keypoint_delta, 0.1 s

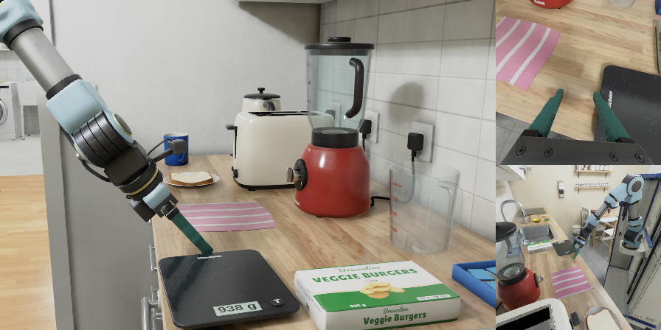R -85 315 817, 56 78 27, 43 1 -90, 59. Camera 338, 0 21 98, 100 -1 0

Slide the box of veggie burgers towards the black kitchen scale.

R502501493499500503502499495
